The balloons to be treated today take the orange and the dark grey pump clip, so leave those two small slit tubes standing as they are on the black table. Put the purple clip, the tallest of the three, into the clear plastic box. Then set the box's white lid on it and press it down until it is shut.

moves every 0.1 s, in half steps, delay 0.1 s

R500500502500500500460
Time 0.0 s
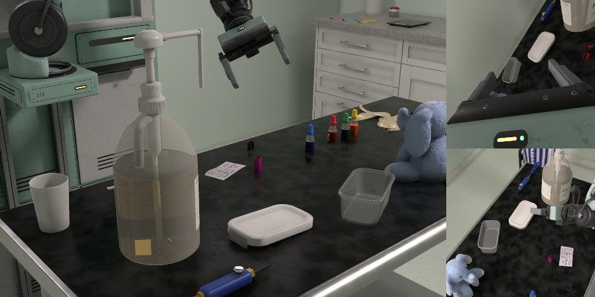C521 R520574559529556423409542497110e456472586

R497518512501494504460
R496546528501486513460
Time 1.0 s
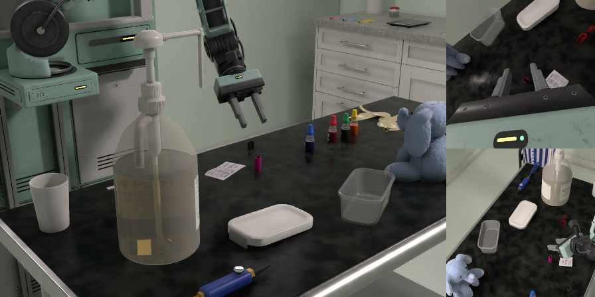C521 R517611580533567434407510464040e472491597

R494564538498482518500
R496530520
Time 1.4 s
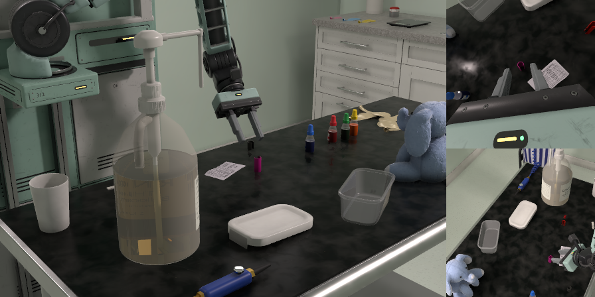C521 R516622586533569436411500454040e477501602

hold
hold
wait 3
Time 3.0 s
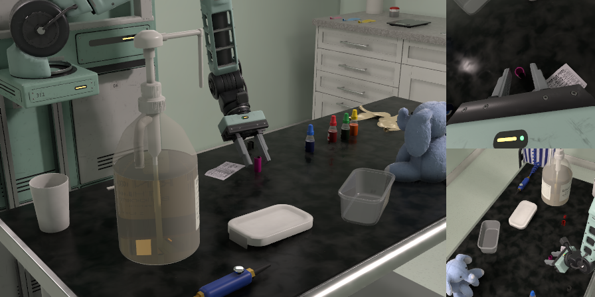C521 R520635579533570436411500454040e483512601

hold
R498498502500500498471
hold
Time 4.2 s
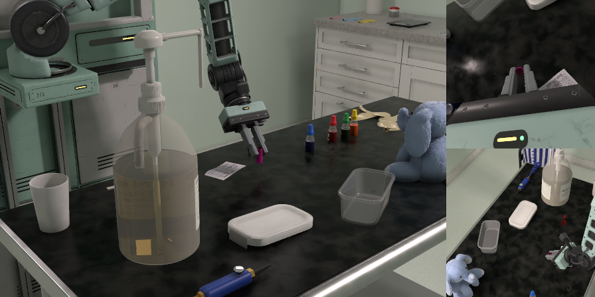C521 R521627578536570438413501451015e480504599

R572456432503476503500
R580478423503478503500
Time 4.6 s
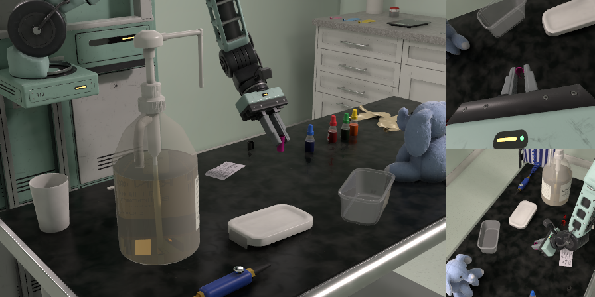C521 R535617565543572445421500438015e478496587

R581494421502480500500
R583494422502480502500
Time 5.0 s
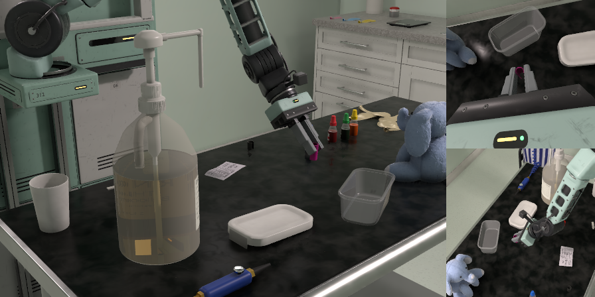C521 R552616549549574453431500428015e481498575

R581494421504480501500
R578494425502480502500
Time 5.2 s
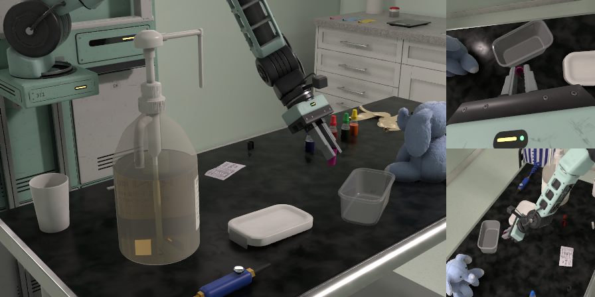C521 R560615541551575458437500423015e483500569

R573494430502482502500e518538463
R556492449502488500500e513530470
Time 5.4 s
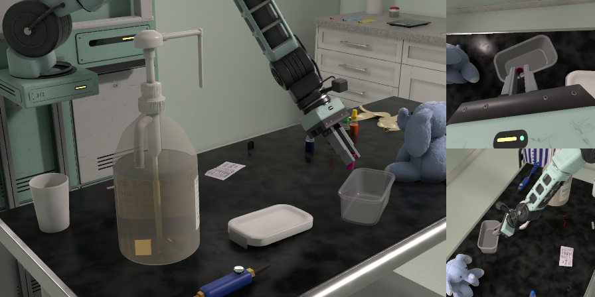C521 R568615533553576462442500418015e485504565

R530494476
hold
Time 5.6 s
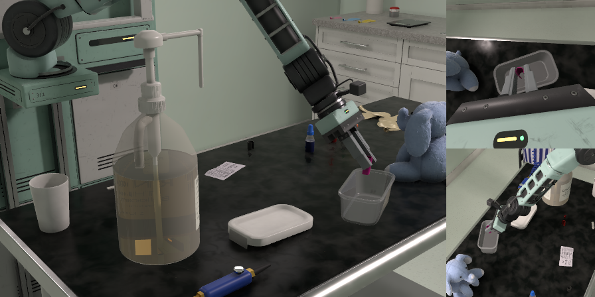C521 R574615527554577465446500416015e486507562

hold
hold
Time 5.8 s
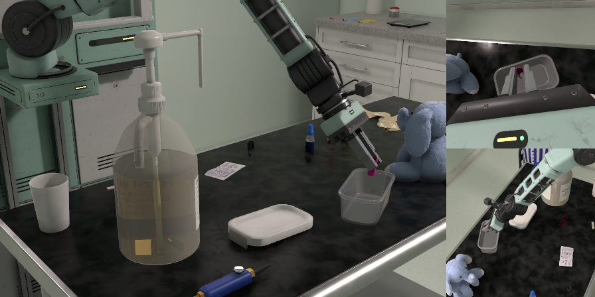C521 R576614526555576466447500415015e486508561

hold
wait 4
R498498502
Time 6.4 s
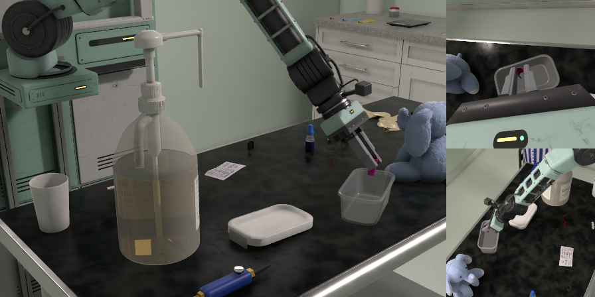C521 R576614526555576466446501416015e486508561

hold
hold
R500520500
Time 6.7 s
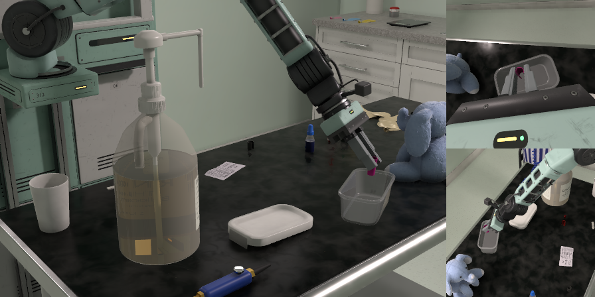C521 R576614526555576466446501416015e486508561

R500544498
R502564498500500502500
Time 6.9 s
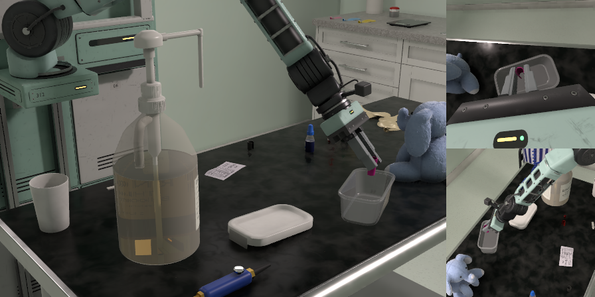C521 R576615526555576466446501416015e487509562

R503564497
R502558498
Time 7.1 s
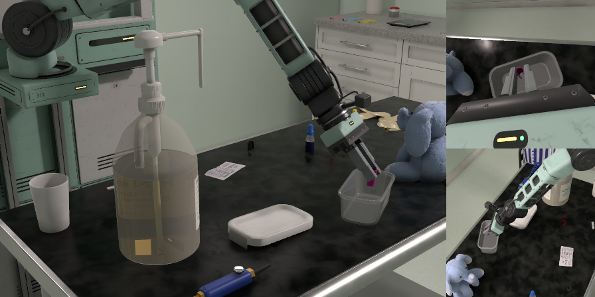C521 R576622526554577466446500416015e489514562

R501546496
R502532500
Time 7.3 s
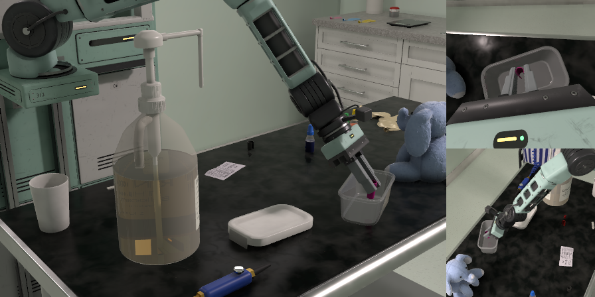C521 R576629525554577466446500416015e491519561

R500520498
R500510502
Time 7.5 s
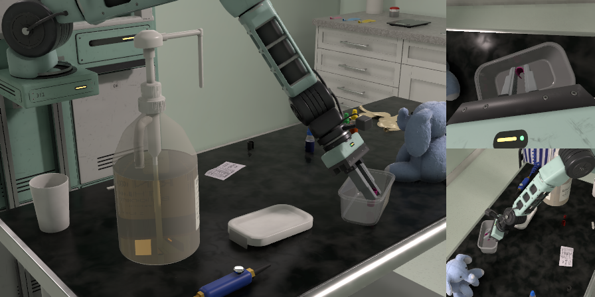C521 R576632525554577466446500416015e492522559

hold
hold
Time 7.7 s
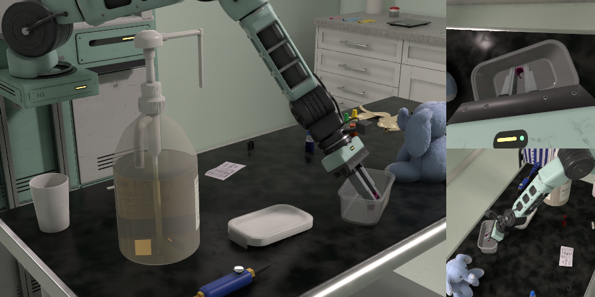C521 R577634525554577466446500416015e492523559

hold
R498498502500498500512
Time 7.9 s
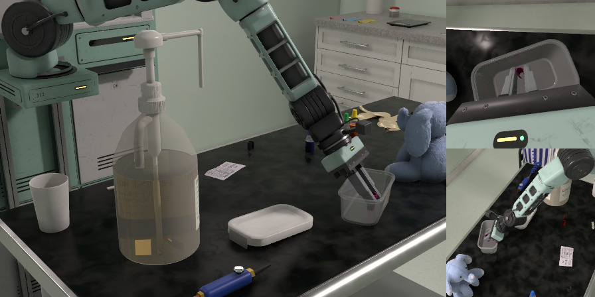C521 R577634525554577466446500416015e492523559

hold
hold
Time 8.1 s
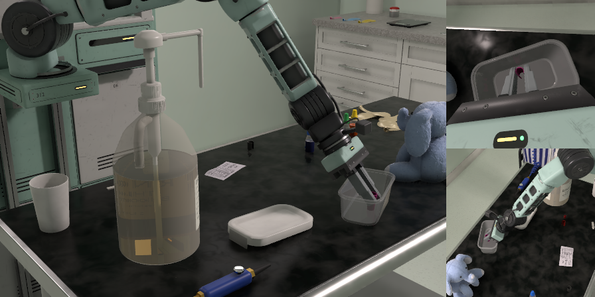C521 R577634525554577466447500415015e492523558

hold
hold
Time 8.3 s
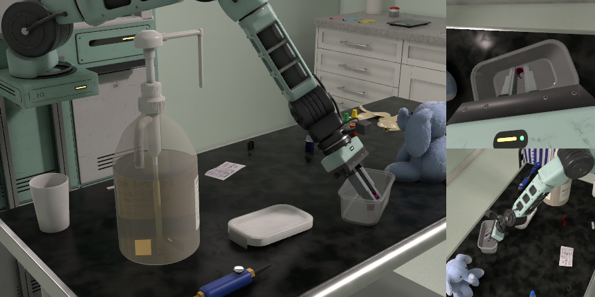C521 R577634525554577466447500415016e492523558

hold
R498484502
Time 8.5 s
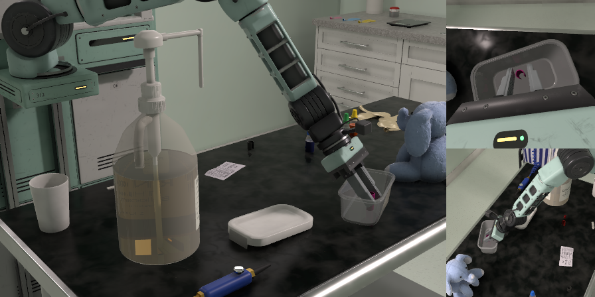C521 R577634525554577466447500415027e492523558

R493460505
R488436508
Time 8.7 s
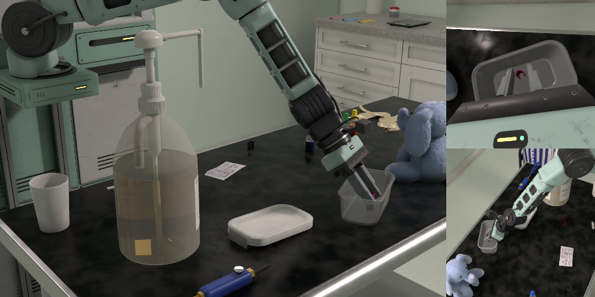C521 R576632525554577466447500415027e492522558

R483420511
R486430509
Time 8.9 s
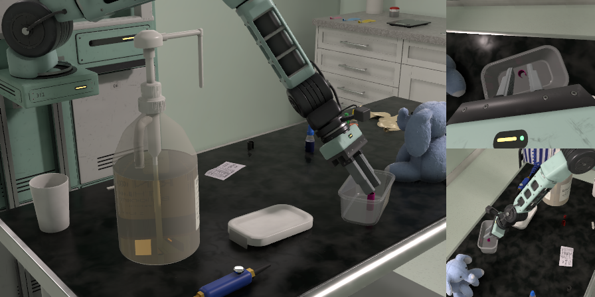C521 R575625526555577466447500415027e490517560

R492460507
hold
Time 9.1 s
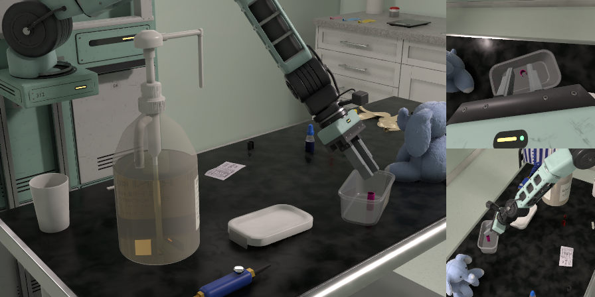C521 R574618527555577466447500415027e488510562

R498500500
hold
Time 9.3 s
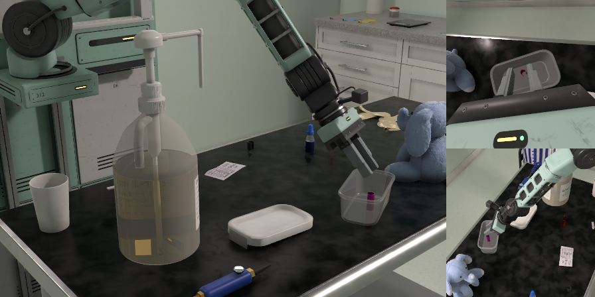C521 R574618527554577466447500415027e487510563

hold
hold
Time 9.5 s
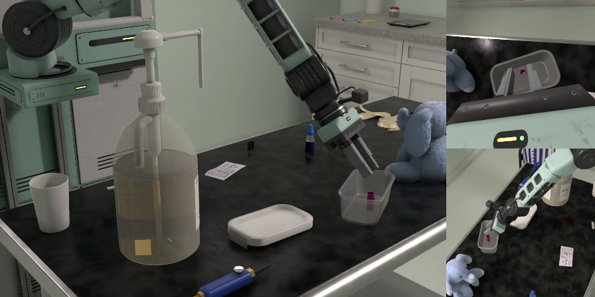C521 R574618526554577466447500415027e488510563

hold
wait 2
R489496495500512500540
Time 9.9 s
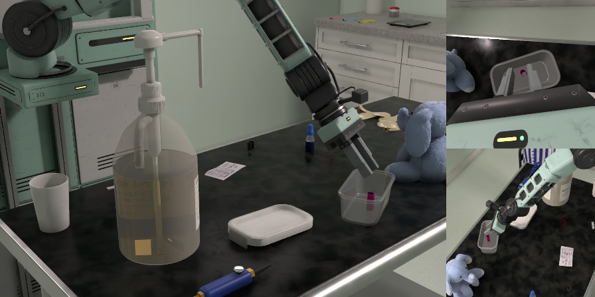C521 R574618526554577466447500415027e488510563

R477494491502524502540
R470494489503532503540
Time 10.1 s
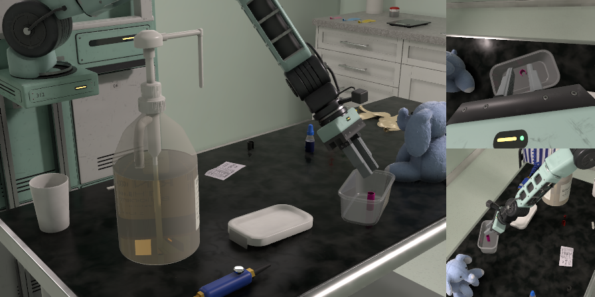C521 R573618526553577465445500417027e488510564

R462494486503538505540
R460494485503540505540
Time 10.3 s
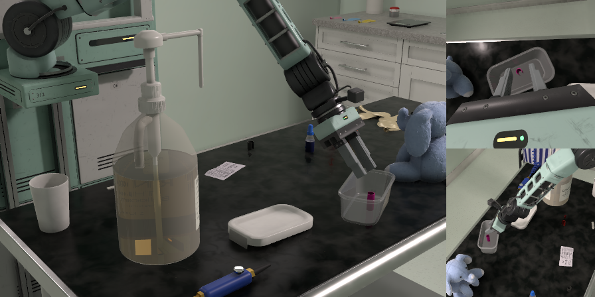C521 R571618525548578460436500423051e487509564

R462492488503540505540
R462494486505538503525
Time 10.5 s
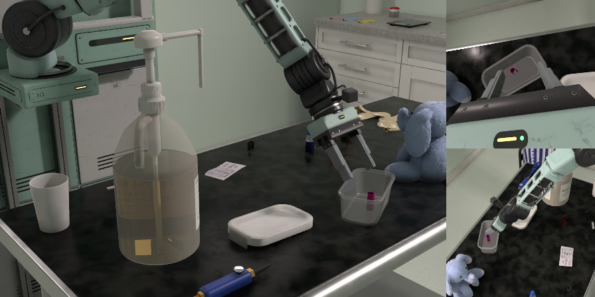C521 R567617523541579455426500433085e486508562

R462494488505538503500
R460494485505540503500
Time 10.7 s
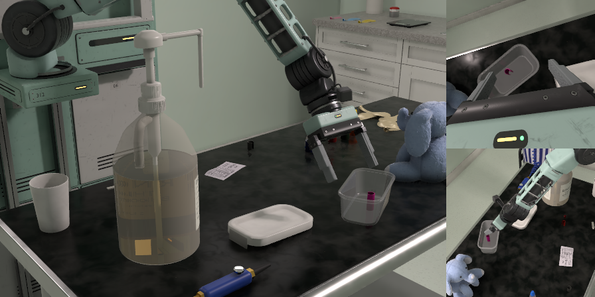C521 R563617522534580451417500444110e486507561

R461494490505540503500
R462492488505540503500
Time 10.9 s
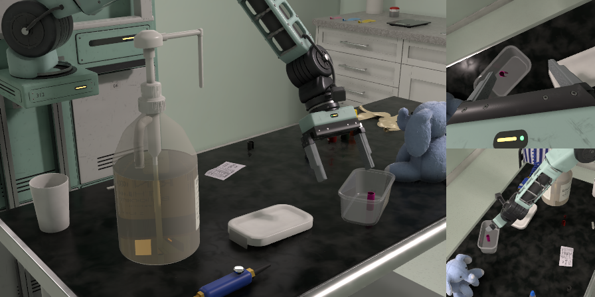C521 R559616520526582448411500455110e486507559

R462492488504540501500
R462494488504540501500
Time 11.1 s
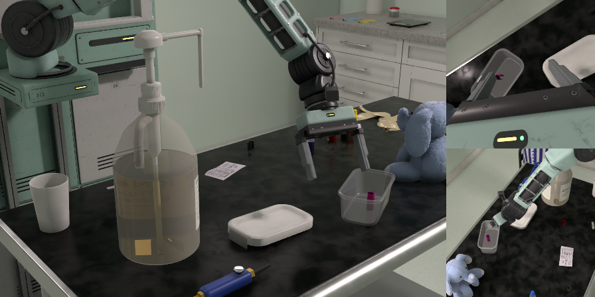C521 R555616519518583447405500469110e486507558

R461494490506540501500
R463494490506540501500
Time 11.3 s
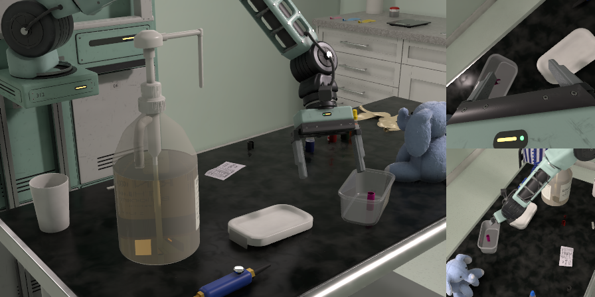C521 R552615517510584446402500482110e485506558

R463492490506538499500
R461494491506538499500
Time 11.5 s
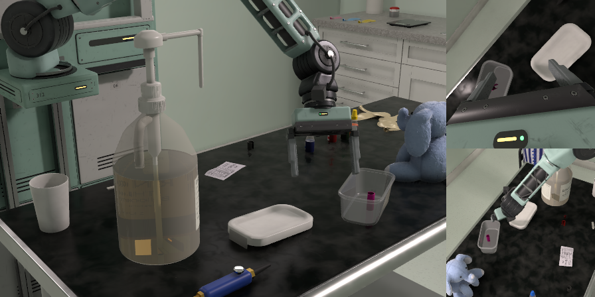C521 R548615516502585447400500496110e485506556

R461492491506540499500
R463494492506540499500
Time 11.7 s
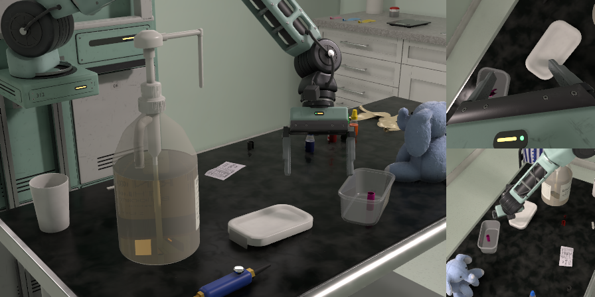C521 R544614515496586449400501510110e485506555

R463492490504540499500
R463492490504540499500
